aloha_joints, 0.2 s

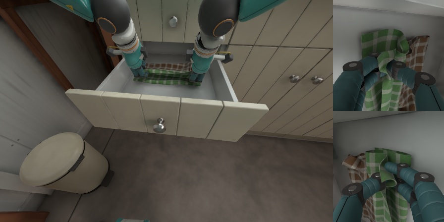R joints 105 39 -104 97 42 -61 -76, 571 -53 660, 52 0 -85, -85 -1 -52, 0, tips 0 -1 144, 12 2 146, -12 0 147. L joints 97 55 -99 103 -144 57 96, 579 152 660, 53 -1 -85, 85 0 53, 0, tips 0 2 144, 12 -2 146, -12 -2 147. Torso joints 375. Base. Head 7 49. Camera 172 9 894, 66 8 -75, 12 -99 0
[1.697, 0.953, -1.721, 1.804, -2.515, 0.990, 1.681, 0.00, 0.000, 0.002, 0.144, 0.012, -0.002, 0.146, -0.012, -0.002, 0.147, 1.836, 0.674, -1.816, 1.693, 0.727, -1.070, -1.325, 0.00, 0.000, -0.001, 0.144, 0.012, 0.002, 0.146, -0.012, 0.000, 0.147, 0.375, 0.000, 0.000, 0.000, 0.119, 0.849]

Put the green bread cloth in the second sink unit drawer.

[1.696, 0.957, -1.721, 1.810, -2.518, 0.991, 1.682, 0.00, 0.000, -0.028, 0.122, 0.012, 0.023, 0.130, -0.012, 0.023, 0.131, 1.835, 0.675, -1.816, 1.697, 0.727, -1.073, -1.322, 0.00, 0.000, 0.029, 0.122, 0.012, -0.022, 0.131, -0.012, -0.025, 0.130, 0.375, 0.000, 0.000, 0.000, 0.119, 0.848]
